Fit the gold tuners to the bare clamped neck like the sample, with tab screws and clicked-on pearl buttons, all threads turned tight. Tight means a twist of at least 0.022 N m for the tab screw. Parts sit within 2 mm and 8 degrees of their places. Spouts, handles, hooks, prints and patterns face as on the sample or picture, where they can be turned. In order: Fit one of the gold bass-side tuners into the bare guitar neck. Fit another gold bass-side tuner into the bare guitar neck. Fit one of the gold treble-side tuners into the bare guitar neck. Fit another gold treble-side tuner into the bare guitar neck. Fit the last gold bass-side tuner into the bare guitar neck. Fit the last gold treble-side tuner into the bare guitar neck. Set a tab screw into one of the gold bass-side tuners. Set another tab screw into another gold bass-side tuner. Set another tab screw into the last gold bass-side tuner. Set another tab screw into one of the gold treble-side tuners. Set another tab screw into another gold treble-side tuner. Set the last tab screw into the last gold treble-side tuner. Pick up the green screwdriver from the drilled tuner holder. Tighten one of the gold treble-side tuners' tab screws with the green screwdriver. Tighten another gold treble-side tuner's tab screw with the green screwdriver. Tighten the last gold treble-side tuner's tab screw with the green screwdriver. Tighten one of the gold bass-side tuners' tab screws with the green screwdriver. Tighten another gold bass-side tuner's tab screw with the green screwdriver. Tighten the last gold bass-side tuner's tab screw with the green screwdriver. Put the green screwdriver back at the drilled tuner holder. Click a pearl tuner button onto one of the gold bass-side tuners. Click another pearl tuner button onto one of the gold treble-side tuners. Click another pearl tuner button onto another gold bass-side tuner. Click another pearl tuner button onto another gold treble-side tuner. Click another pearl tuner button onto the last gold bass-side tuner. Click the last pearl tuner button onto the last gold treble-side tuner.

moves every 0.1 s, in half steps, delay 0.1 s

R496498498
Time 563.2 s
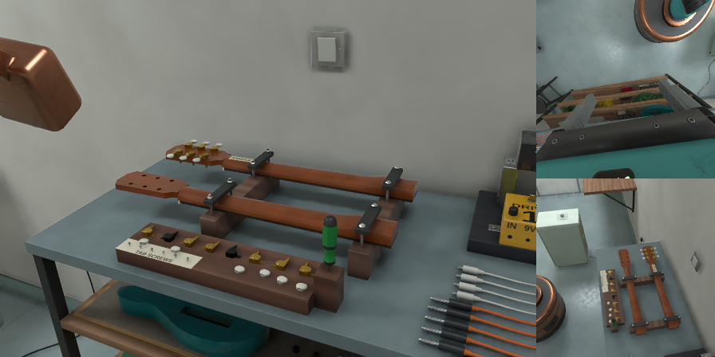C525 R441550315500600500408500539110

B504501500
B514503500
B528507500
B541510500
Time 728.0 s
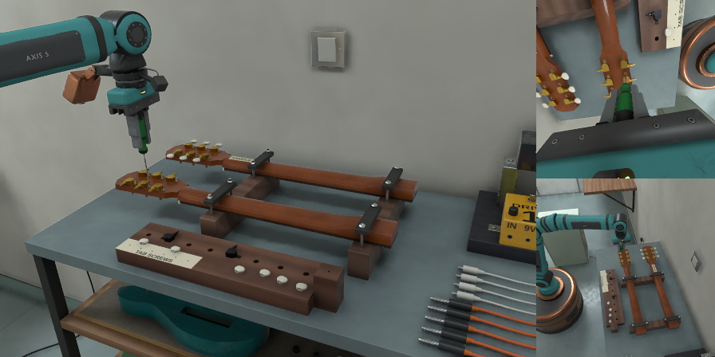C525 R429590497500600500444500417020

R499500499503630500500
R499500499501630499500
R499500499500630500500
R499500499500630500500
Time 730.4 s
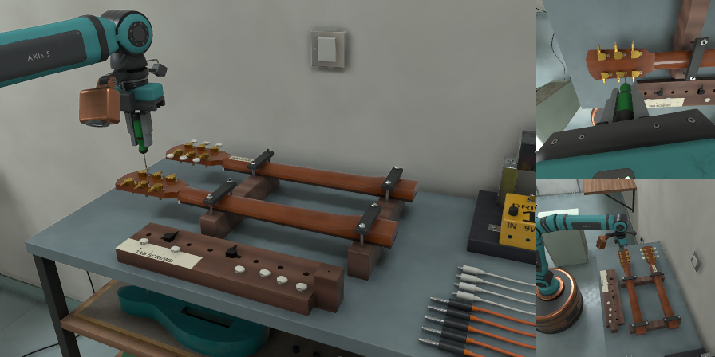C525 R429589496499600500597500477020

R497496497500404500500
R499498499500386500500
R499498499501376499500
R497498500501372499500
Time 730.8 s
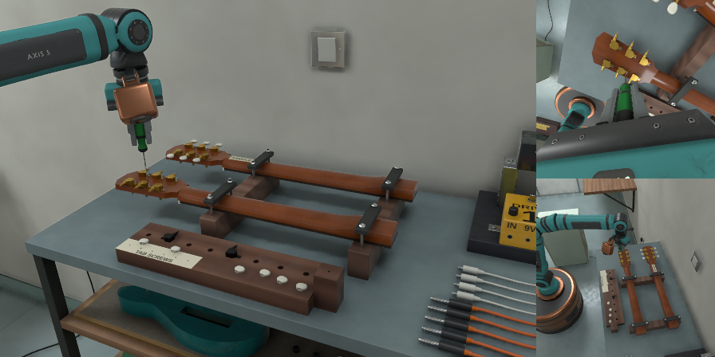C525 R429589496499600499590501544020

R497498500501372499500
R497496500500372500500
R497496500500370500500
R497496500501370499500
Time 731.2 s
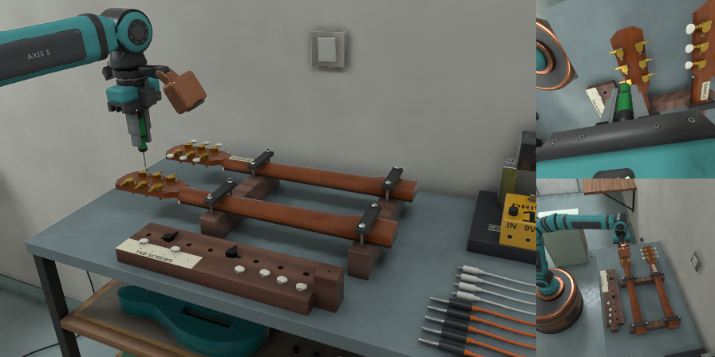C525 R429589497500600499528501596020

R497498500501370499500
R499498499501372499500
R499498499500372500500
R497496500500372500500
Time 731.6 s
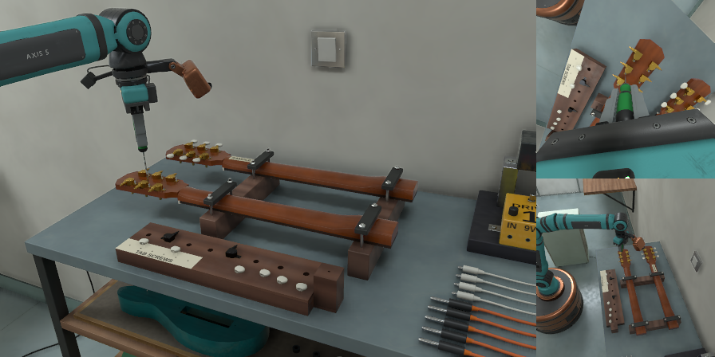C525 R429589497501600499448501585020

R496496498500370500500
R496496498501370501500
R497498497501370501500
R499498499501372501500
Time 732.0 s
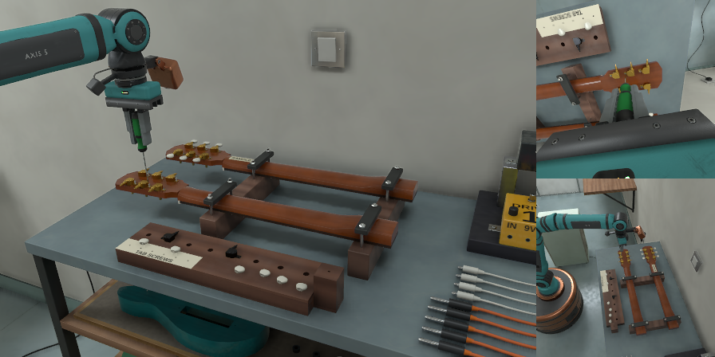C525 R429589497501600500402501519020

R497498500500372500500
R497496500500372500500
R496496498500370500500
R496496498500370500500
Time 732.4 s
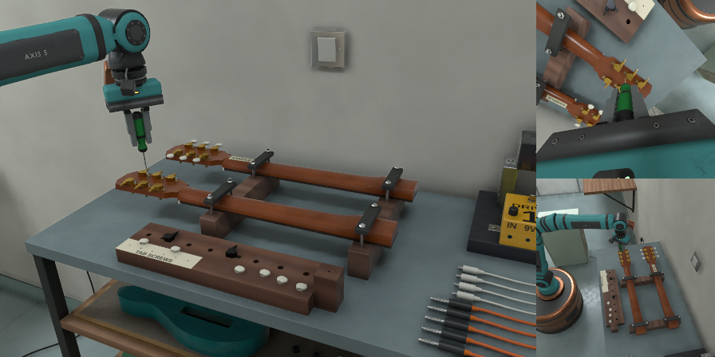C525 R429589497501600501420501440020

R496496498500370500500
R497496500499372501500
R499498499497372500500
R499498499499374499500
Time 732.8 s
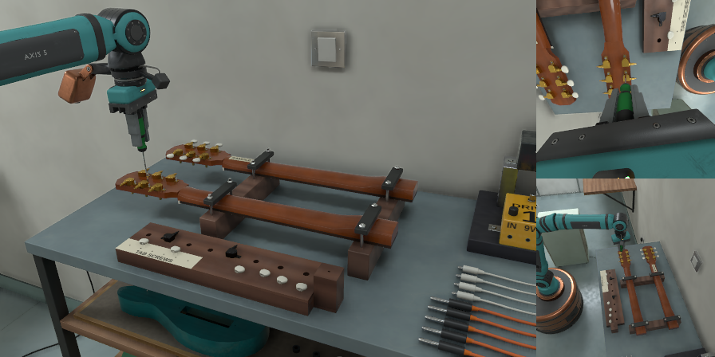C525 R429589497500600501490501401020

R496498498500386500500
R496496498500404500500
R499498499500440500500
R499498499499472499500
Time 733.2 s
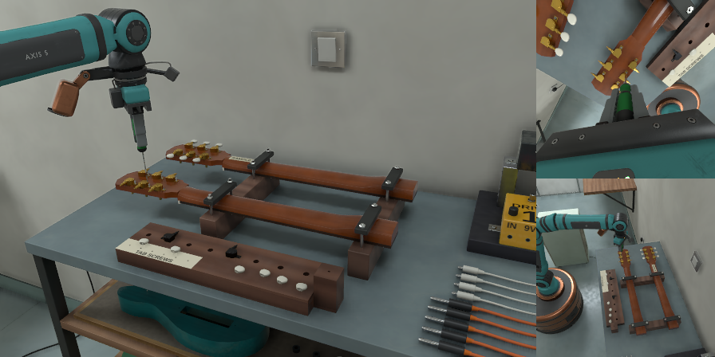C525 R429589497499600501550501414020

hold
hold
hold
R500498497
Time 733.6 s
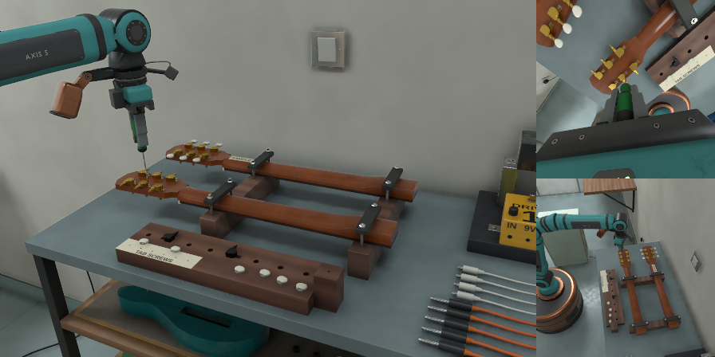C525 R429589497500600500553500415020

R502500496
R502504496
R499506499
R497504500
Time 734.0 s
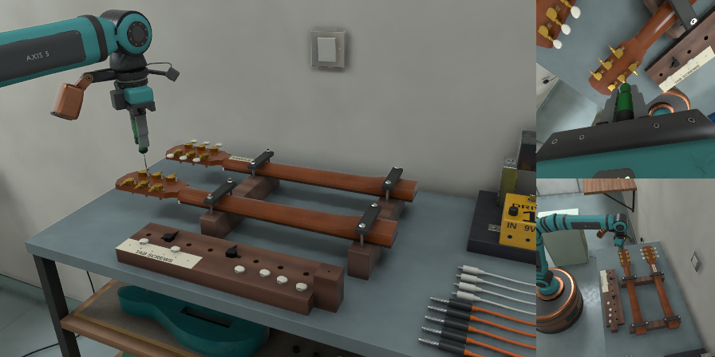C525 R429590496500600500553500415020

hold
hold
hold
R497500500501532501500
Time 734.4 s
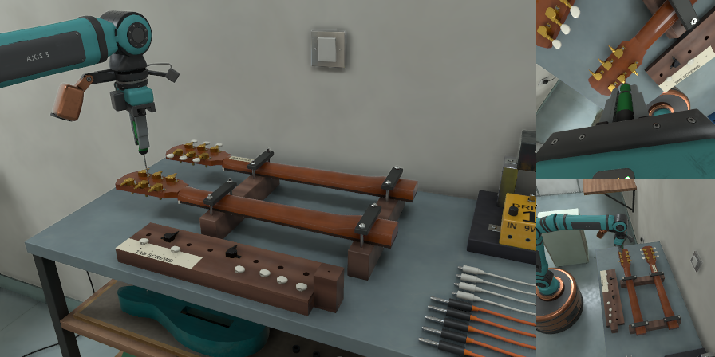C525 R429590496500600500553500415020

R497500500501566501500
R497500500500598500500
R497500500500616500500
R497500500501626499500
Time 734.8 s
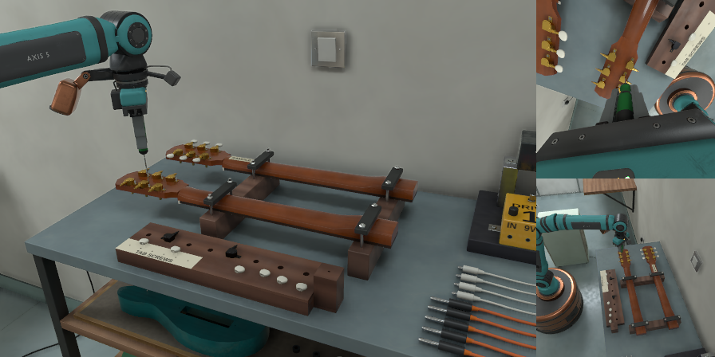C525 R429590497500600500502500400020

R499500499503630500500
R499500499503630500500
R499500499503630500500
R497500500500630500500
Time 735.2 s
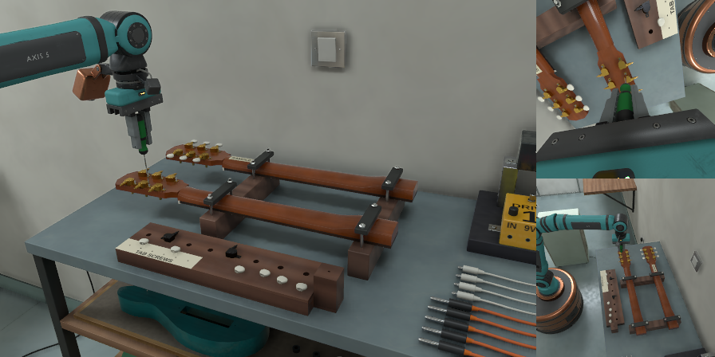C525 R429590497500600500428500431020

R497500500500630500500
R499500499500630500500
R497500497501630499500
R497500497500632497500
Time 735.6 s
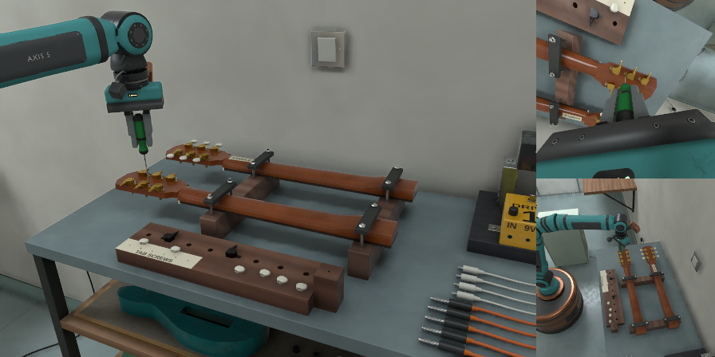C525 R430590497500600500400500507020

R497500497499632499500
R499500499499630499500
R499500499500630500500
R497500497500630500500
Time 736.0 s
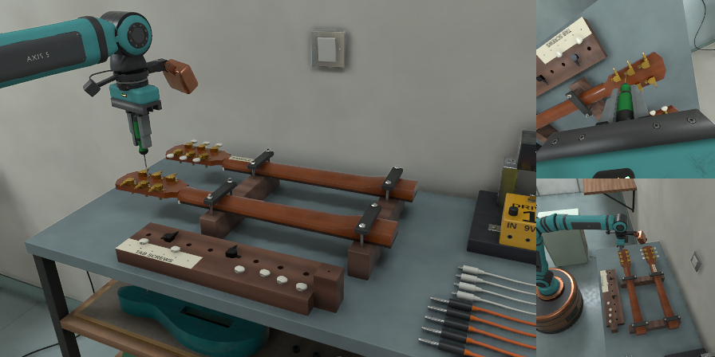C525 R430590497500600500438500578020

R497500497500630500500
R496500498497630500500
R496500498497630500500
R496500498499630501500
